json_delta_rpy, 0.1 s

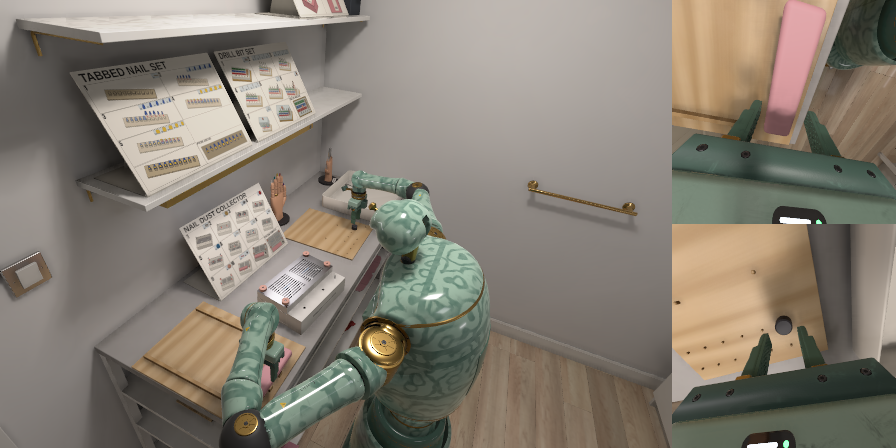R 492 -610 64, 0 1 -100, -6 -100 -1, 37. L 396 276 85, 1 0 -100, -100 -1 -1, 61. Base. Camera 12 754 971, 33 -77 -55, -90 -43 7

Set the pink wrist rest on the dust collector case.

{}
